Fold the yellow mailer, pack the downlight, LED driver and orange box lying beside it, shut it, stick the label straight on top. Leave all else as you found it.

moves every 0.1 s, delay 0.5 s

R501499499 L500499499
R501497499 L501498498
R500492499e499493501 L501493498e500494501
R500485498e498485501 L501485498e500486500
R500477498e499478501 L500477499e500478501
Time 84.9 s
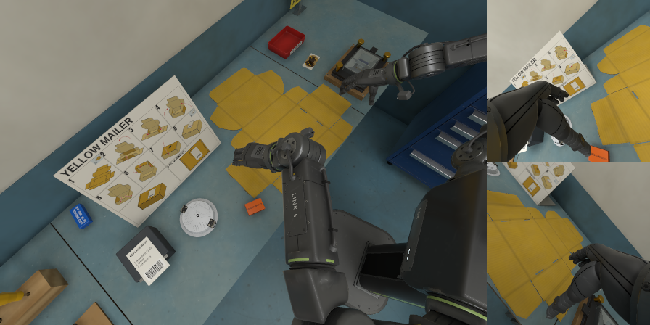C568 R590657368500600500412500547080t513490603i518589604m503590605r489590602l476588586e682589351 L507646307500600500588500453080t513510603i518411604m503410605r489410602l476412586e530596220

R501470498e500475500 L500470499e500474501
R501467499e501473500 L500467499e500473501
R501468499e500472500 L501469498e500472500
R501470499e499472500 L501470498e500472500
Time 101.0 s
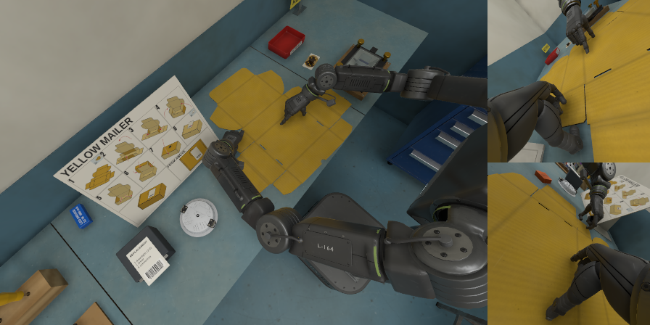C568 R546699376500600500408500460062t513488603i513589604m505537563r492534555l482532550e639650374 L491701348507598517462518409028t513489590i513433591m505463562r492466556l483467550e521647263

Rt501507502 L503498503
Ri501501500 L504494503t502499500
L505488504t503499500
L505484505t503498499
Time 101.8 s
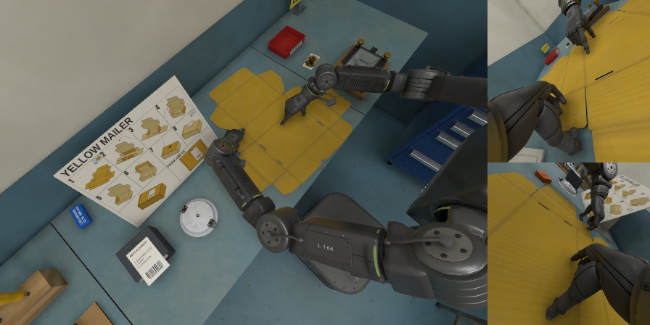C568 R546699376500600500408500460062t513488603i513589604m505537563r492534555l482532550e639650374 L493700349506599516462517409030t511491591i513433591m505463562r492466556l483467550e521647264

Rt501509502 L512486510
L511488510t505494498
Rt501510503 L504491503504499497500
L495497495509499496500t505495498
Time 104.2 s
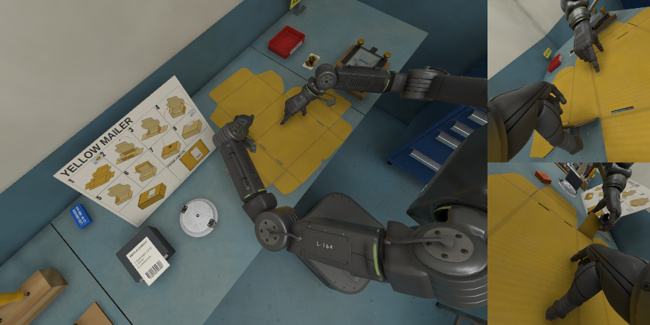C568 R546699376499600500408499460062t513488602i513588604m505537563r492534555l482532550e639650374 L502689358506599516462517409029t512489591i513433591m505463562r492466556l483467550e520646264

L518527517
L513526512t501500500
L508522507t501501500
L504517504
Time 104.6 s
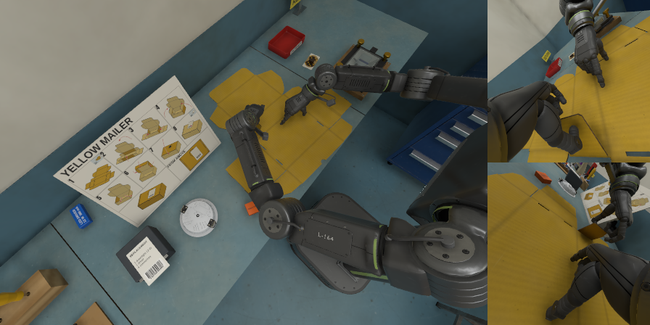C568 R546699376499600500408499460062t513488602i513588604m505537563r492534555l482532550e639650374 L512689367507599516462517409028t512489590i513433591m505463562r492466556l483467550e523646270

L502511501
L501506500
Rt500506501 L501493501
L500479501
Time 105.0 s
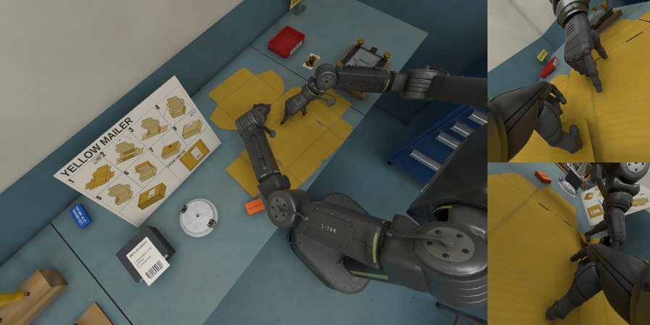C568 R546699376499600500408499460062t513488602i513588604m505537563r492534555l482532550e639650374 L518697373507599516462517409028t513488590i513433591m505463562r492466556l483467550e528648277

L501467502t502502500
L500462499t501501500e486490492
L491459490e482488486
L484457480500499500500t499500500e479488477
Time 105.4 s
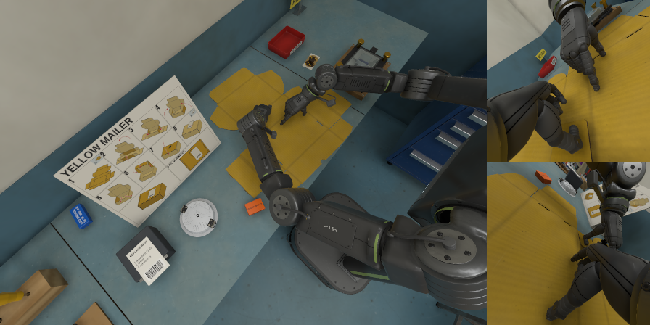C568 R546699376499600500408499460062t512488602i512588604m505537563r492534555l482532550e639650373 L518698373506599516462517409027t512488590i513433591m505463562r492466556l483467550e529649278

L495463468500496499500e481496463
L516472462500493499500
L539486461500490499500
L554495463500488500500
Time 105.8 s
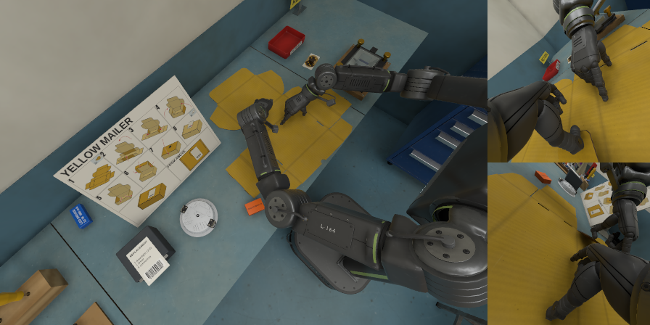C568 R546699376499600500408499460062t513488602i513588604m505537563r492534555l482532550e639650374 L519688374506599516462517409029t514489591i513433591m505463562r492466556l483467550e526647276

L561502464500487499500
L563504465500487499500
L563505466500488499500
L563505466500488499500
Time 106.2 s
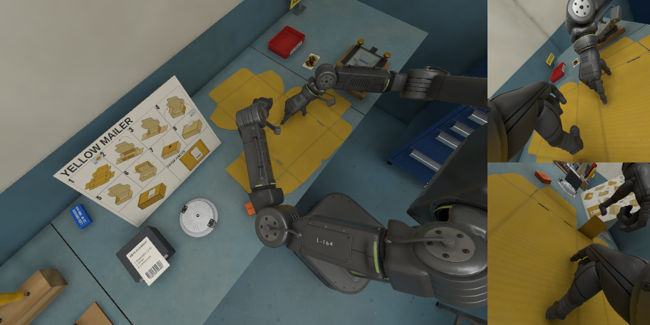C568 R546699376499600500408499460062t513488602i513588604m505537563r492534555l482532550e639650374 L519676363505598516467517407029t513489591i513433591m505463562r492466556l483467550e520645266

L563506468500488499500
L562509472501489499500
L560516480502491499500
L557524489503493499500
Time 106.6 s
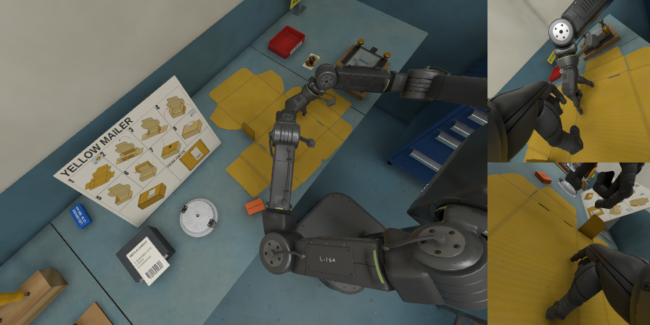C568 R546699376499600500408499460062t513488602i513588604m505537563r492534555l482532550e639650373 L538677351503598517482517403029t513489591i513433591m505463562r492466556l483467550e523652251

L554531499504496500500
L548534504505499500500
L533526505504500500500
L517514503
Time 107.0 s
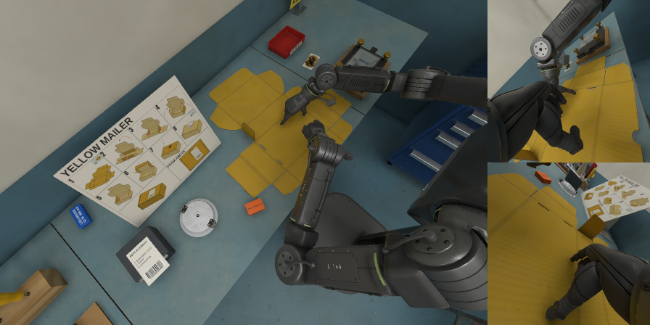C568 R546699376499600500408499460062t513488602i513588604m505537563r492534555l482532550e639650373 L559679341501598518495518402029t513489591i513433591m505463562r492466556l483467550e532661243

L506505501
hold
hold
hold
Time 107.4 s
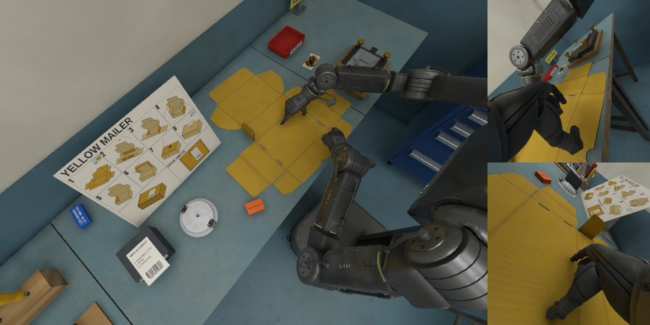C568 R546699376499600500408499460062t513488602i513588604m505537563r492534555l482532550e639650373 L577689341500597523500523403029t513489591i513433591m505463562r492466556l483467550e547669241

hold
hold
L498501501
hold
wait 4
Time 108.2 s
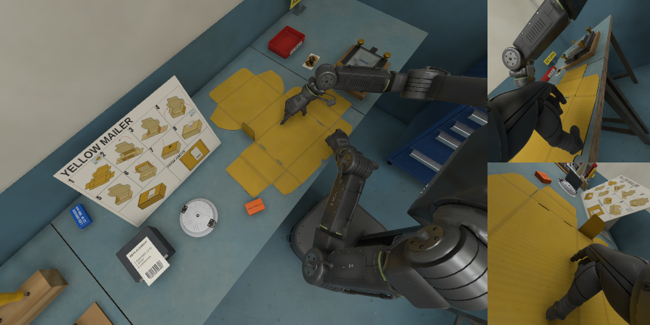C568 R546699376499600500408499460062t513488602i513588604m505537563r492534555l482532550e639650373 L580691341500597524499524403029t513489591i513433591m505463562r492466556l483467550e551671240

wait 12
Rt499506501
hold
hold
hold
hold
hold
hold
hold
hold
hold
hold
hold
R502511500i501487503 L500512501
R502512500i502487503 L500522500
R502513500 L499526500
L499523500
R502514500 L498517502
R502515500 L498512503
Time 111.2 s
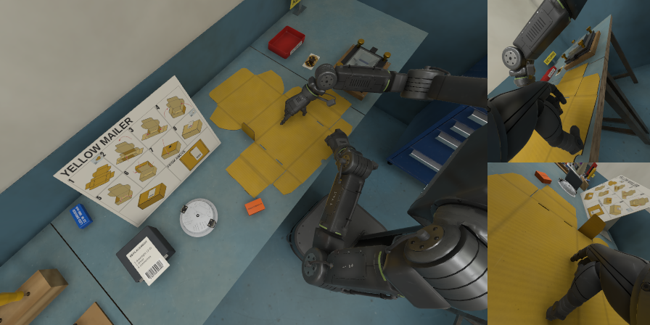C568 R546699376499600500408499460062t512488602i513588604m505537563r492534555l482532550e639650373 L580691341500597524499524403029t513489591i513433591m505463562r492466556l483467550e551671240

R502515499 L496507504
R503515499 L495505505
R504515498 L493505507
R505515497t500506501 L492504508
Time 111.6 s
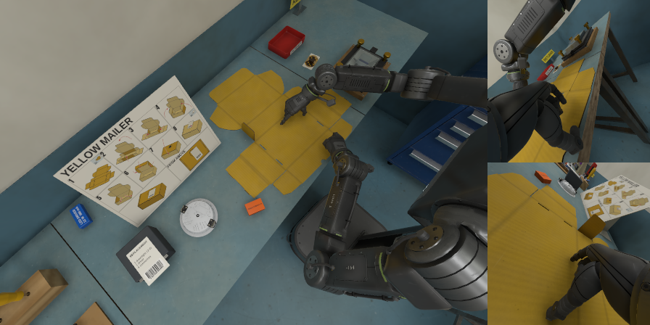C568 R546699376499600500408499460062t513488602i513588604m505537563r492534555l482532550e639650373 L580698341500597524499524403029t513489591i513433591m505463562r492466556l483467550e552671239

R505515497 L493503507t499500500
Rt502506501 L494502506t498498500
R504515498t504506501 L495499506t496497500
Ri505487504 L495496506
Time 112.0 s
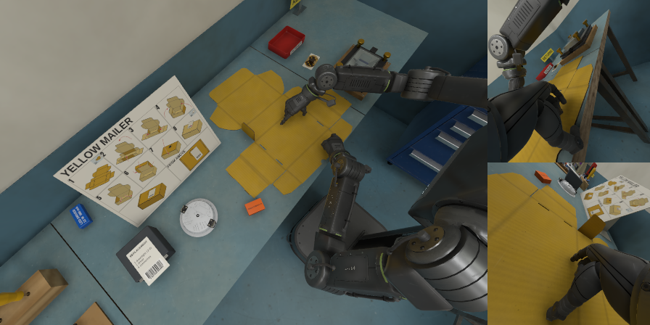C568 R546699376499600500408499460062t512488602i512588604m505537563r492534555l482532550e638650373 L579701342500597524499524403029t513489590i513433591m505463562r492466556l483467550e552671239

Rt506505502 L495491506t493496499
Ri506486504 L494486507t492495498
Rt507505502 L493483507t491493497
Rt508506502i507487504 L492481509t490492497
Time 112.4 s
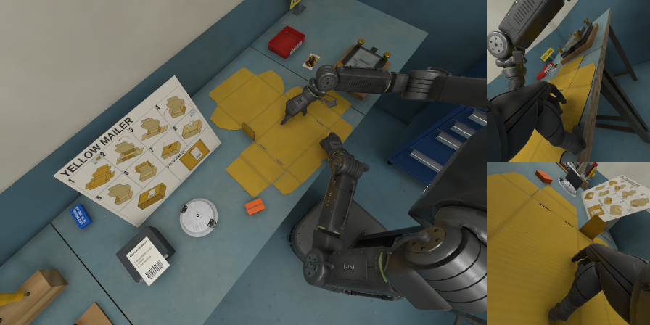C568 R547699375499600501408500460061t509488602i510589603m505537563r492534555l482532550e639650373 L578701343500597523500523403031t517491591i513433591m505463562r492466556l483467550e551671240

R503514499 L491481510t489491496
Rt509505502 L490481511t488490495
R502513499t510504501i506487503 L489482512
R502512499t511504501i506487503 L490484511t487489494
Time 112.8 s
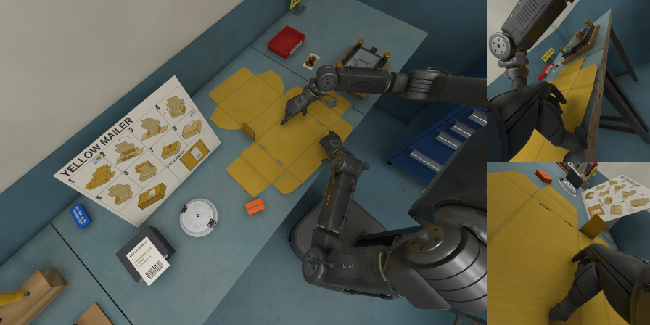C568 R547699375499600501408500460061t509488602i510589604m505537563r492534555l482532550e639650373 L577698343501597524500524403033t518493592i513433591m505463562r492466556l483467550e551671241

R502511500 L496488505502501501500t488491494
R501511500t513504501 L503496496
L503507486503501500500t493497497
L502516477503501500500t503505502
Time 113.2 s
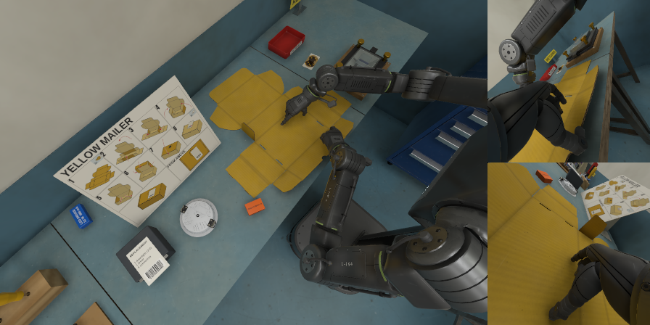C568 R547699375499600501408500460061t509489602i512589604m505537563r492534555l482532550e639650373 L576692345501597524500524403032t518493592i513433591m505463562r492466556l483467550e549670243

R503511497t509504501i503487503 L498521471504500500500t507508503
Rt508504501i502487503 L497523472t507507503
L498517480502500500500
hold
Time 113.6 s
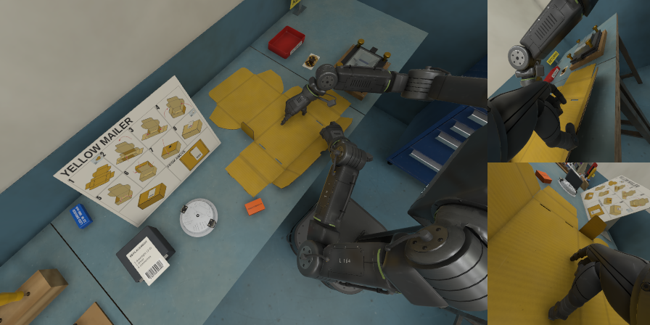C568 R546699376499600501408499460061t511489602i515588604m505537563r492534555l482532550e639650374 L575687346500597525500525403021t506481587i513433591m505463562r492466556l483467550e548670245

Ri501488503
Rt507504501
hold
Rt506504501i500488503
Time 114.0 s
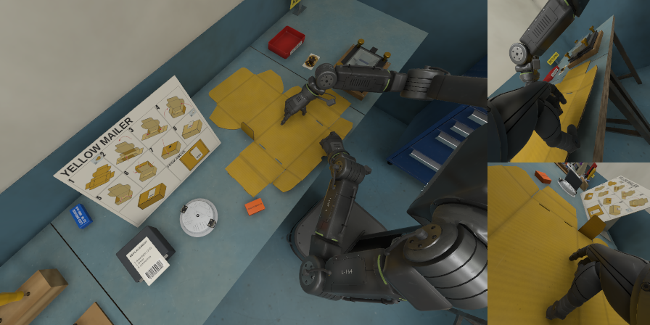C568 R546699376499600500408499460061t513488602i516588604m505537563r492534555l482532550e639650374 L575693338500596528499528404026t511487590i513433591m505463562r492466556l483467550e549669234

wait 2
Ri500488502 L500500499
Ri499488502
Rt506504500
Ri498488502 L500500500
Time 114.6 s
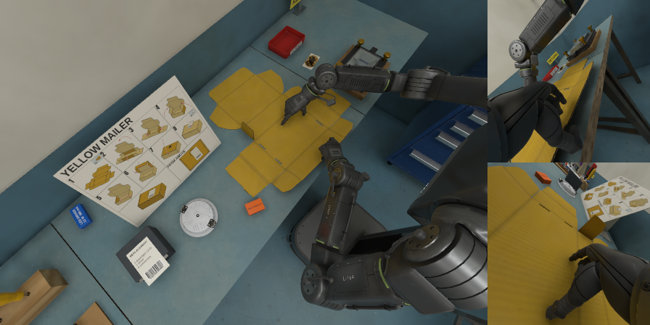C568 R546699376499600500409499460061t513488602i516587605m505537563r492534555l482532550e639650373 L575696335500596529499529404028t512488590i513433591m505463562r492466556l483467550e549669230

Rt505505501
hold
Rt505506502
Rt504506502i499488503
hold
Rt505505501
hold
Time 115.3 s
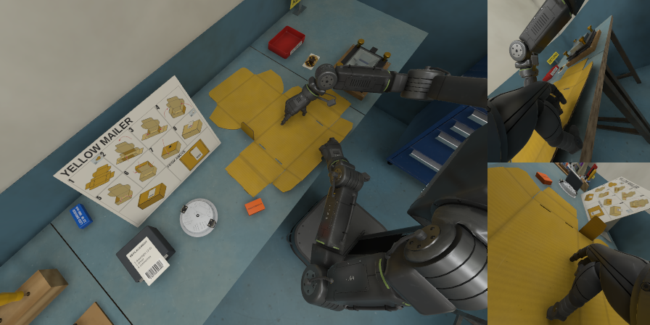C568 R546699376499600500409499459061t512488602i514587604m505537563r492534555l482532550e639650373 L575696335500596529499529404028t512488590i513433591m505463562r492466556l483467550e549669230

Rt505505501i499488502
hold
hold
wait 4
Ri498488503
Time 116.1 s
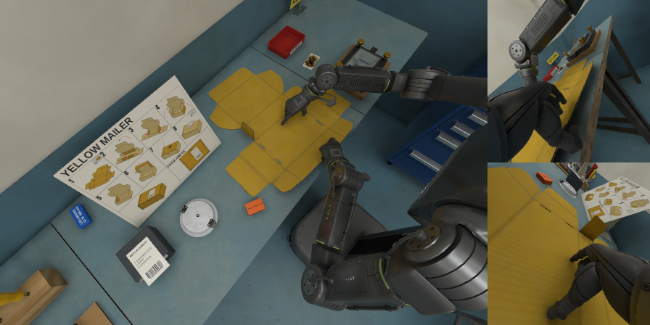C568 R546699376499600500409499459060t512489602i513587604m505537563r492534555l482532550e639650373 L575696335500596529499529404028t512488590i513433591m505463562r492466556l483467550e549669230

hold
hold
Ri499488502
Ri499489502
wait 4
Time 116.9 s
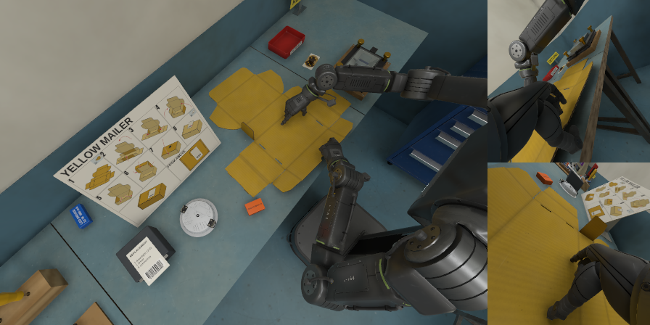C568 R546699375499600500409499459060t512489602i512587605m505537563r492534555l482532550e639650373 L575696335500596529499529404028t512488590i513433591m505463562r492466556l483467550e549669230

L485508490501498500500
L472515482502497500500e486487473
L467516481502497500500
L471511488
L476505502498499500500
L479502513495500500500
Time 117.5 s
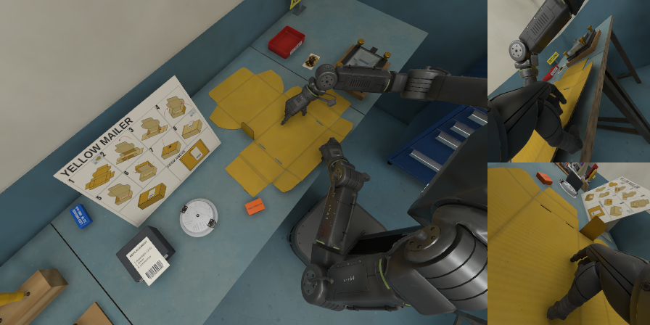C568 R546699375499600500409499459060t512489602i513587604m505537563r492534555l482532550e639650373 L575696335500596529499529404028t512488590i513433591m505463562r492466556l483467550e549669230

L484496516491500500500
Ri500488503 L490489513488500499500
L491479512490500500500
L488472515493500500500
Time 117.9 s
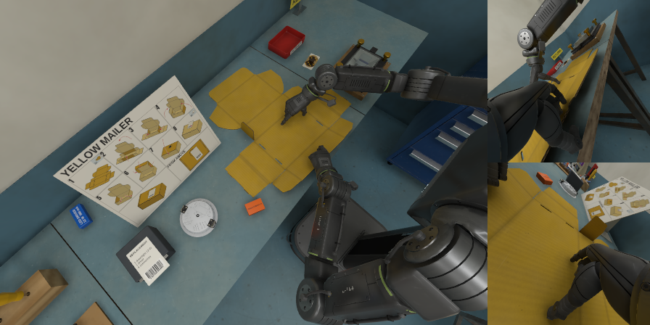C568 R546699375499600500409499459060t512489602i512587604m505537563r492534555l482532550e639650373 L565700330499595531502531405028t512488590i513433591m505463562r492466556l483467550e545664223

L483470520
Ri503489503 L479473525
Ri503489502 L475481529
L472488531t498499500
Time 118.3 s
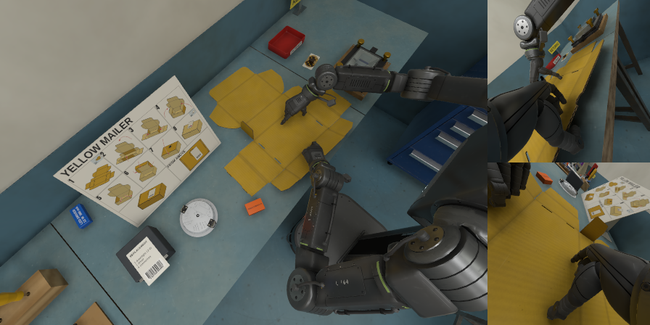C568 R546699376499600501409499459060t511489602i511587604m505537563r492534555l482532550e639650373 L560698333500598521503521402029t514490591i513433591m505463562r492466556l483467550e539663228

Ri503489502 L471498533
L471507532
Ri503488503 L477510525t496498499
L484510517t496497499
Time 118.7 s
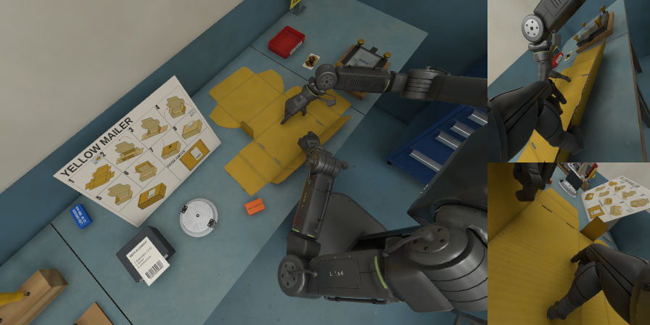C568 R546699376499600500409499459060t512489602i511587604m505537563r492534555l482532550e639650373 L555689339499599517503517402029t514490591i513433591m505463562r492466556l483467550e534661237

L492506509
L497502504t496497499
L503490497
Ri503488503 L508478492
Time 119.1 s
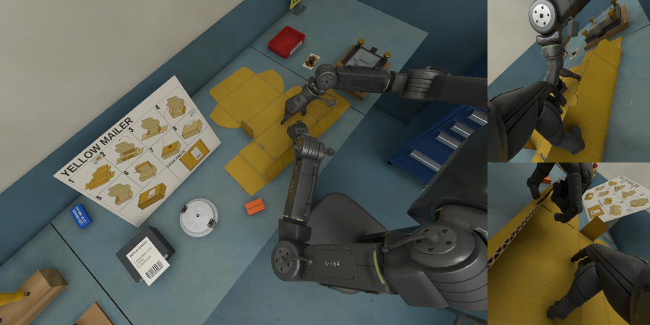C568 R546699376499600500408499460060t512489602i512587604m505537563r492534555l482532550e639650374 L545689349500599517503517401030t515490591i513433591m505463562r492466556l483467550e530659245

L514472486t497499499
L518472481e495496490
L526474472
L531476467t500501500
